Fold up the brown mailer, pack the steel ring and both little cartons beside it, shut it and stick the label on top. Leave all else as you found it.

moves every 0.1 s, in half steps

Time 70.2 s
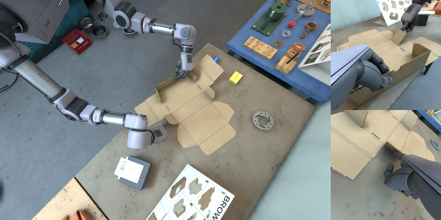C570 R478697288486599491582516555000t532583587i531648591m505540564r489538559l473536554e393652309 L506684371456588482462499592000t516460624i521447624m505450625r488457556l472460550e443629422

Ri500501498
Ri500497503
Ri499491511
Ri499490512
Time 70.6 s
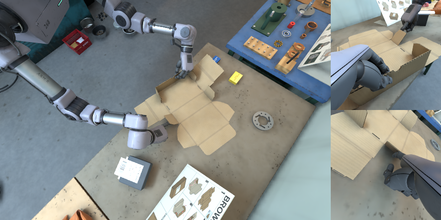C570 R478697288487599491582516555000t532583587i530642597m505540564r489538559l473536554e393652309 L506684371456588482462499592000t516460624i521447624m505450625r488457556l472460550e443629422

R498492502
R493472505500500498500i499496505
R496458513i500501500
R513462520500504500500i501506494 L495516505502498500500
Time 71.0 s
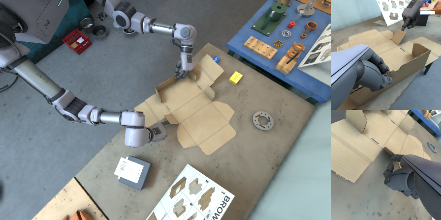C570 R477691290487599491582516555000t532583587i530638604m505540564r489538559l473536554e391652309 L506684371456588482461499592000t516460624i521447624m505450625r488457556l472460550e443629422

R528472531502508500500i501510488
R535484538502510500500i501507492 L495516507502498502500
R535496538500512500500i501505493
R538506539500512500500i501504493
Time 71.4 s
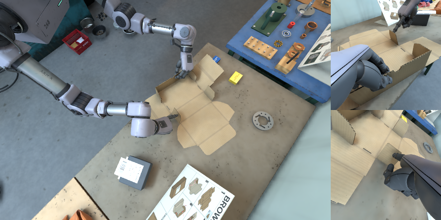C570 R485688297487599492587515548000t532583587i531645595m505540564r489538559l473536554e398652316 L506684371456588482460499592000t516460624i521447624m505450625r488457556l472460550e443630422

R533518538500512500500i501504494 L495516507502498500500
R531528534500512500500
R526536529500510500500i501504493 L495516507502498502500
R521544523i501504493 L495516507502498502500
